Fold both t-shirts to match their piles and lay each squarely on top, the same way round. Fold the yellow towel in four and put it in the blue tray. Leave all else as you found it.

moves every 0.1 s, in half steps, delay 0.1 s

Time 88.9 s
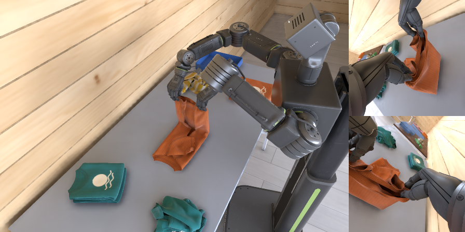C543 R494694490500600500442500418000t512533605i518545606m504545605r489539602l477541592e572639541 L524694473500600500597500525000t511465605i517456606m503454606r489462603l476460592e531611416

hold
R502498499
hold
hold
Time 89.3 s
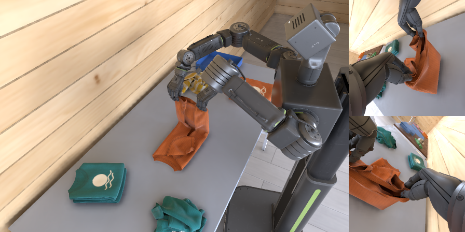C543 R495694490500600500442500418000t512533605i518545606m504545605r489539602l477541592e572639541 L524694473500600500597500525000t511465605i517456606m503454606r489462603l476460592e531611416

L501498498
hold
hold
hold
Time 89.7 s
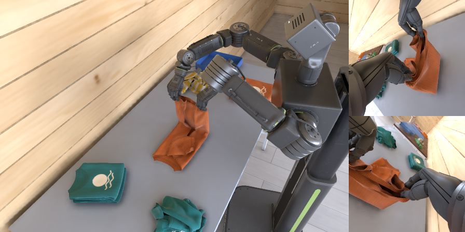C543 R494694490500600500442500418000t512533605i518545606m504545605r489539602l477541592e573639541 L524694473500600500597500525000t511465605i517456606m503454606r489462603l476460592e531611416

hold
hold
L501500498
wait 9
R494500485 L494500485502500499500
R486502473502500499500 L486502473505500497500e475506467
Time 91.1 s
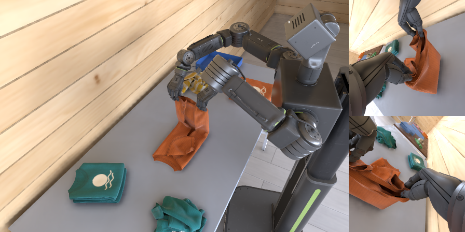C543 R494694490500600500442500418000t512533605i518545606m504545605r489539602l477541592e573639541 L524694473500600500597500525000t511465605i517456606m503454606r489462603l476460592e531611416

R481506461504500499500 L479504460507500496500e462510452
R477508454 L475506453509500495500e453518442
R474510451504500499500 L472510450509500495500e454520438
R474512451504500499500 L472512450509500495500
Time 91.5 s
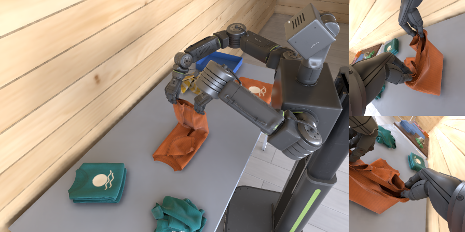C543 R491695484501600501442501418000t512533605i518545606m504545605r489539602l477541592e568639538 L521695467502600504597497525000t511465605i517456606m503454606r489462603l476460592e526612410

R474516449506500498500 L472516448511500493500e471502439
R473516447505502497500 L471518446511500493500e483488443
R473520445 L470520444511500493500e485488442
R473522445506500498500 L470522444511500493500
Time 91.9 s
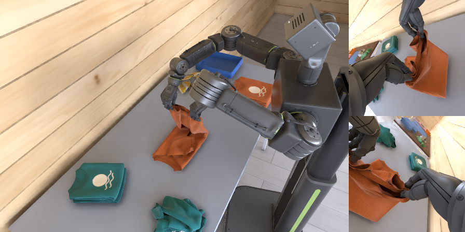C543 R487698477503600504442505419000t512533605i518545606m504545605r489539602l477541592e561639532 L516697459506599510597492525000t511465605i517456606m503454606r489462603l476460592e521613400

R471526446506500498500 L469526444511500493500e471518429
R471530446506500498500 L468530442511500493500
R471536446505500497500 L469536444511500493500
R473540447505500497500 L470540444511500495500
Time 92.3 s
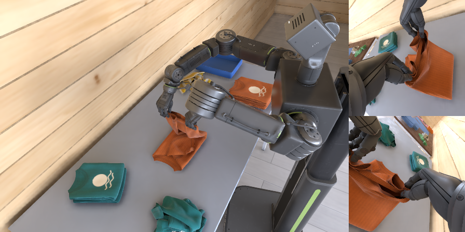C543 R482702468505600506442508419000t512533605i518545606m504545605r489539602l477541592e554640525 L511702451510598515596487524000t511465605i517456606m503454606r489462603l476460592e517614389

R474542449505500497500 L472542448513500494500
R477544452505500497500 L474544449512500493500
R477544454508500498500 L474544451512500493500e483548428
R478544456507500496500e466522436 L475546453512500493500e483560422
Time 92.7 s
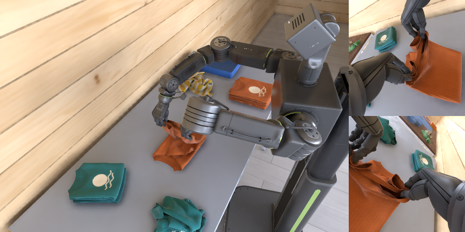C543 R477709461507599509442512419000t512533605i518545606m504545605r489539602l477541592e548644516 L506709443513597522596482523000t511465605i517456606m503454606r489462603l476460592e514619378

R479544460507500496500 L478546456514500492500e486572417
R480546462507500496500 L478548458514500492500e490576418
R482546463509500495500 L480548462514500492500e496568424
R483546467509500495500 L480548464514500492500e502566429
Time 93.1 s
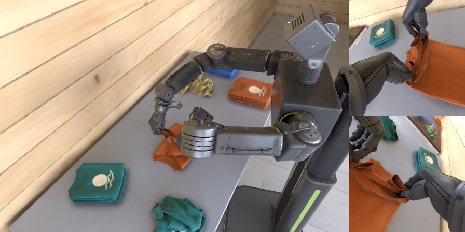C543 R473717454510599513443517420000t512533605i518545606m504545605r489539602l477541592e543648506 L502716436518594529595475521000t511465605i517456606m503454606r489462603l476460592e511629365

R486546471507500496500 L483546467514498492500e506566436
R487544474507500496500 L484544469512498493500
R489542476506500498500 L485542473513500494500
R490536480506500498500 L487538476511500495500
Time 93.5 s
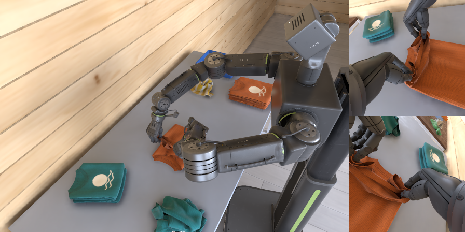C543 R471724450513598518444522420000t512533605i518545606m504545605r489539602l477541592e539653496 L499724431522590537593469520000t511465605i517456606m503454606r489462603l476460592e512639355

R496526486 L494526485
L498514492
hold
hold
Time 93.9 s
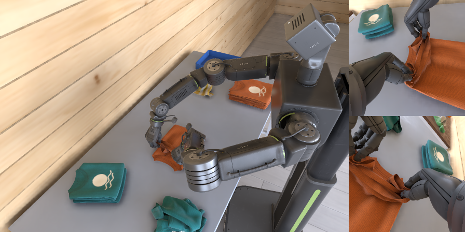C543 R469729447514597520444524421000t512533605i518545606m504545605r489539602l477541592e539657489 L497728429524588540593467518000t511464605i517456606m503454606r489462603l476460592e513644350

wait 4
R502498501
hold
R502498501
hold
hold
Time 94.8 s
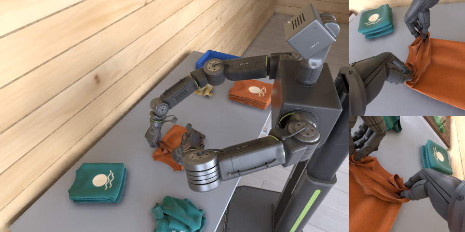C543 R469729447514597520444524421000t512533605i518545606m504545605r489539602l477541592e539657489 L497728429524588540593467518000t511464605i517456606m503454606r489462603l476460592e513644350

R501508498498502501500 L501508496502500499500
R500516494497504503500 L497516490504500499500
R499526488493504506500 L496526486
R496530485491504506500 L493530483504500499500
R496532485491504506500 L493530483503500497500
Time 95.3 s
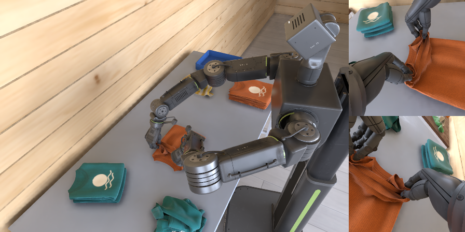C543 R469731446513598518442522421000t512533605i518545606m504545605r489539602l477541592e539659488 L497730428524588541592466518000t511464605i517456606m503454606r489462603l476460592e513645349

R497528488491504506500 L494528485503500497500
R500520492 L497518488
hold
hold
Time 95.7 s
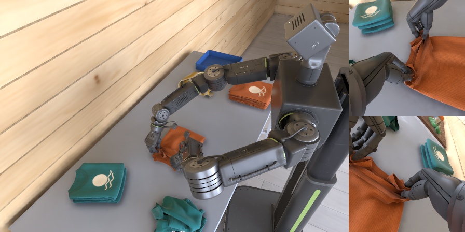C543 R468736444510599513440517422000t512533605i518545606m504545605r489539602l477541592e539663486 L495735425525587543592465517000t511464605i517456606m503454606r489462603l476460592e514648347

hold
hold
R502498499t504532483i499485492m500492496r500502500l499501500 L500498500t506470483i499517492m501509495r500499500l500499500
R501498498499500502500t502516492i499495496m500500498r500507501l498507501 Lt504486493i500505497m500501498r499491501l498493501
R501496496t501495499i501509500m500510500r499515501l498516501e506512498 L498496499t502507499i500491499m500491499r499484501l499482501
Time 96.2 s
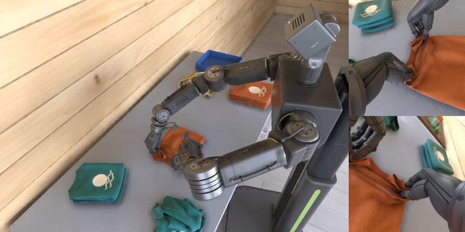C543 R467736444510599513440516422000t512533605i517545605m504545605r489539602l477541592e539664486 L495735425525587543592464517000t511464605i517456606m503454606r489461603l476460592e514649347

R501496496497500503500t502485500i502513500m500513500r499518501l500517500 L497494497t502517500i500485499m500487499r500479501l500481500
Rt501482500i502514500m500513500r501511499l501513499 L497494497t502519501i500484500m500487500r501487499
R501498496497500503500t500488500i501508500m500507500r501507499 L497494497t501513500i500490500m500493500
Rt500496500m500502500r501504499l501504500e503514497 L499496496t500504500i500497500m500498500r501498499l501497500
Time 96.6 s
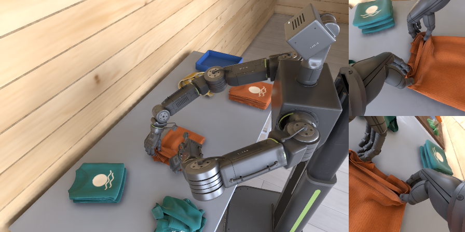C543 R467736443509599511440514421022t513523604i517558605m503558605r489556603l476558592e540665486 L495735424525587543592464517023t513477604i517443605m503442605r489442604l476441592e515648346

R503496495497500503500i500499500r500503500l501502500 L499496496
R503496495 L499494496i500501500
R501496496 L497494497
R501498496497500503500 L497494497
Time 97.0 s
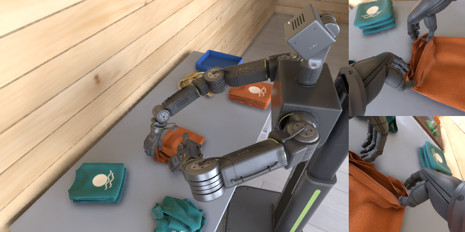C543 R467736442507599510440512421029t513519604i518560605m503560605r490560602l477561592e540666486 L494734423525587543592464517029t513481604i518440605m503440605r490440603l477438592e515648345

R501494496 L497492495
R499480488495504503500 L492474486
R497462482493508506500 L487454476501502502500
R499448480491514506500 L484442471498508507500
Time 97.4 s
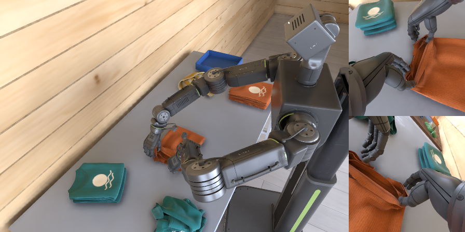C543 R466735441506599508439510421029t513519604i518559605m503560605r490560602l477562592e540667486 L493733422525587543592465517029t513481604i518440605m503440605r490440603l477438592e515647344

R503442481493518506500 L482440470495516512500e520478459
R510440483493524506500 L480442472492524517500
R513440488495528505500 L480444472489530520500
R518444489495528503500 L481448476489532522500
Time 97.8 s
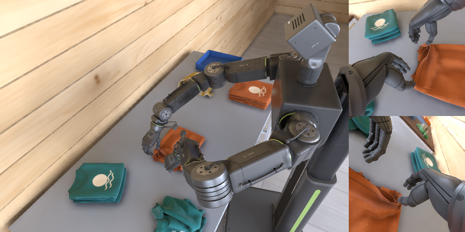C543 R466727437503600504432505427029t513519604i518559605m503560605r490560602l477562592e540661491 L490724417524589540595470511029t513481604i518440605m503440605r490440603l477438592e518642338

R521448492497530503500 L484452479489532522500
R523452494497528503500 L487462483489532522500e516488475
R524458498497528503500 L490470486489530522500e513500480
R525466502497526503500 L494478491491528519500e510508485
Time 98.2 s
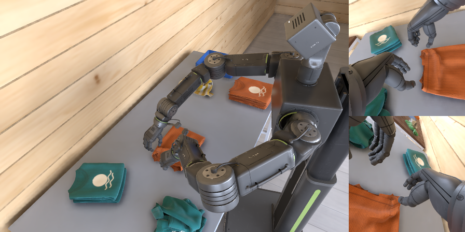C543 R468719435501600502421502439029t513519604i518559605m503560605r490560602l477562592e540652496 L486716413519593530598481495029t513481604i518440605m503440605r490440603l477438592e521638333

R522472505497522503500 L497486495492524517500e507502488
R518484506498516501500 L499492498495516512500
hold
R507496502 L502498501499504502500
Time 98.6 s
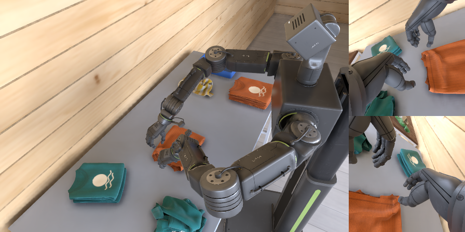C543 R471714436500600500414500450029t513519604i518559605m503560605r490560602l477562592e540647500 L485714412514596523598490482029t513481604i518440605m503440605r490440603l477438592e523639331

hold
hold
hold
B500502498
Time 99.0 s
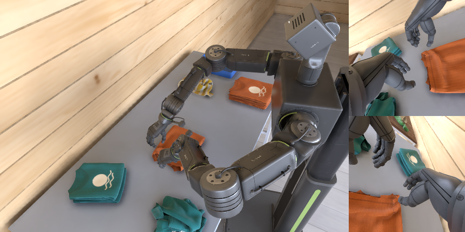C543 R471714436500600500413500451029t513519604i518559605m503560605r490560602l477562592e540646500 L485714412513597523598491481029t513481604i518440605m503440605r490440603l477438592e523639331

B500509493
B501519485
B502529477
B503538469
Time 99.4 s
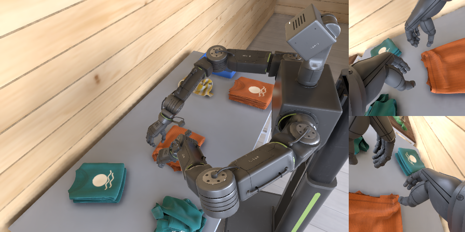C543 R471713436500600500411500454029t513519604i518559605m503560605r490560602l477562592e541646498 L484713411514597522597491478029t513481604i518440605m503440605r490440603l477438592e520639329

B503546463
B503553458
B504557454
B505560451
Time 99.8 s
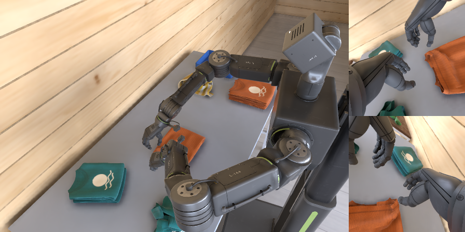C543 R466714433500600500407500464029t513519604i518559605m503560605r490560602l477562592e543646488 L476714407516597520594491467029t513481604i518440605m503440605r490440603l477438592e505639322

B505562449
B505563449
B505561451
B505557454
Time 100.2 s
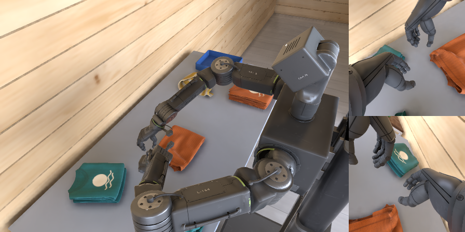C543 R460714430500600500402500478029t513519604i518559605m503560605r490560602l477562592e544646474 L466714403519596518588491453029t513481604i518440605m503440605r490440603l477438592e482639315

B504551459
B503545464
B502537470
B502528477
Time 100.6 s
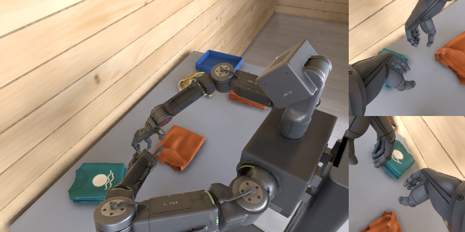C543 R455714429500600500401500490029t513519604i518559605m503560605r490560602l477562592e544646462 L457714401521596516582491443029t513481604i518440605m503440605r490440603l477438592e462639312

B501518485
hold
hold
hold
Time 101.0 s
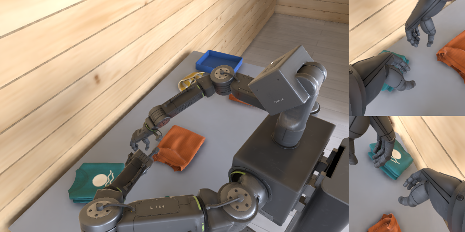C543 R453714429500600500400501493029t513519604i518559605m503560605r490560602l477562592e543646457 L455714401522596515580491440029t513481604i518440605m503440605r490440603l477438592e454639312

hold
hold
hold
hold
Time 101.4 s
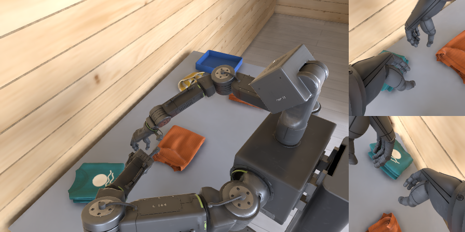C543 R453714429500600500400500493029t513519604i518559605m503560605r490560602l477562592e543646457 L455714401522596515580491440029t513481604i518440605m503440605r490440603l477438592e454639312

hold
hold
R517496501500508500500t500495500i500506500m500505500r500506500l500506500 L494496505500506503500t500505500i500494500m500495500r500494500l500494500
R528496502500514500500t500491500i500509500m500509500r500509500l500507500 L484496509498514507500t500509500i500491500m500492500r500491500l501493500
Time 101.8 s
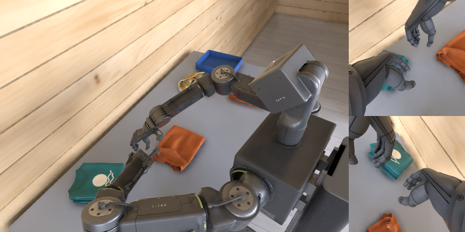C543 R453714429500600500400500493029t513519604i518560605m503560605r490560602l477562592e543646457 L455714401522597515580491440029t513481604i518440605m503440605r490440603l477438592e454639312

R541496505500522500500t500492500l500507500 L478496514498520510500t500508500l500493500
R546496508500524500500l500504500 L477496517496524511500
R550494510500528500500 L476494518496526511500
R552494508500528500500 L474494519496528511500e498502513
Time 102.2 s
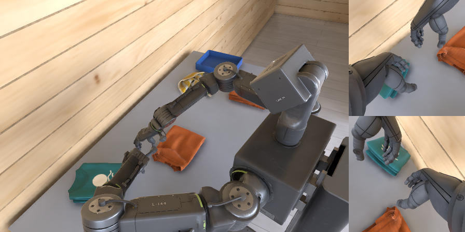C543 R459713429500600500400500505045t513510605i518568605m503569605r490569602l477570592e546645460 L451713403519598511573494432046t513490605i518432605m503432605r490431603l477430592e454638313

R552496506500530500500 L476494521498528513500
R554496504500530500500 L476496521496530514500
R554498504500532500500 L478496524497532515500
R554498504500534500500 L480496523497532515500
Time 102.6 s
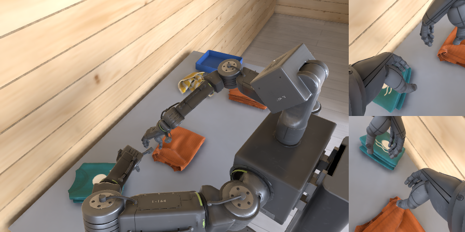C543 R467712431500600500402500522046t513510605i518568605m503569605r490569602l477570592e551644464 L447713406513599506561497421046t513490605i518431605m503432605r490431603l477430592e454637316

R552498503500534500500 L483496523497532515500e499496527
R548498501500536500500e508498503 L484496521495534515500e498506523
R546498498500536500500 L487496522495534515500e498506523
R541498496500538500500 L488496520495536515500e500498524
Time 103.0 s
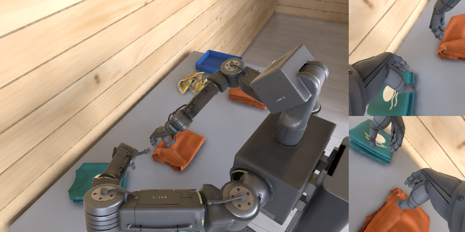C543 R475712431499600500408499540046t513510605i518568605m503569605r490569602l477570592e554644466 L443713410506600502546499411046t513490605i518431605m503432605r490431603l477430592e454637319

R539500493500538500500e491490492 L492498518498536513500e500496521
R538500492502538499500e483480486 L497500518499538508500e500498524
R535500491502538499500e477468483 L503498521500538503500e501498526
R535500491500538497500e477466480 L508498525501540502500
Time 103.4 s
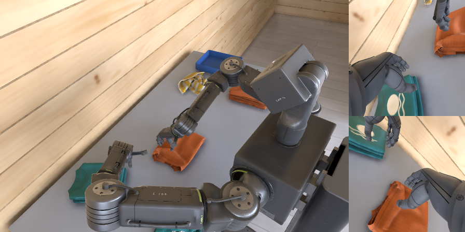C543 R481712430499600500419499559046t513510605i518568605m503569605r490569602l477570592e553642466 L441712413500600500527500404046t513490605i518431605m503432605r490431603l477430592e454636323

R533502490499538498500e475464477 L515500530502540499500
R533504490500538500500e472466474 L522500531502540499500
R531504490502538499500e470466471 L527500535500540500500
R531506490502538499500e469468466 L531502537501540502500
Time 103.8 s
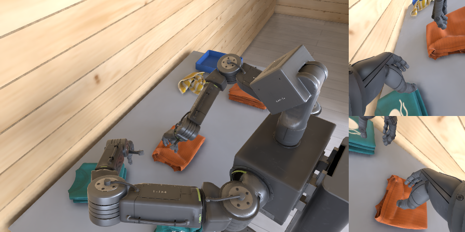C543 R486713429499600500433500574046t513510605i518568605m503569605r490569602l477570592e549637462 L443713418500600500505500400046t513490605i518431605m503432605r490431603l477430592e454638326

R529508491502536499500e469468463 L535502538501540502500
R526508491500536500500e471474467 L537504540501540502500
R525508489500536500500e469472461 L539504540500538500500
R522508489500536500500e470476462 L539504540500536500500
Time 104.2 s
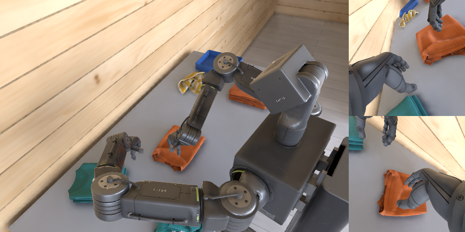C543 R490714427499600500450500587046t513510605i518568605m503569605r490569602l477570592e545632457 L448713424500600500482500402046t513490605i518431605m503432605r490431603l477430592e454643332

R519510489500534497500e471478459 L541504539502536499500
R518512490500532497500e471478457 L540504537502534499500
R515514490500532500500e472484458 L538510536500532500500
R512518487500530500500e473496462 L537518534501530502500
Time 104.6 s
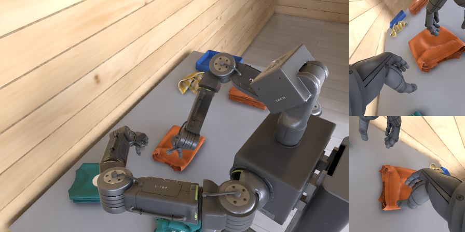C543 R493716425500600500467500594046t513510605i518568605m503569605r490569602l477570592e540628451 L454714430500600500463500407046t513490605i518431605m503432605r490431603l477430592e455648339

R508528488500530500500e474518470 L537534534501528502500
R505540485500528500500 L540548534501526502500
R501548486500526500500 L540560534500524500500
R501550486500524500500e475546474 L540562532500522500500
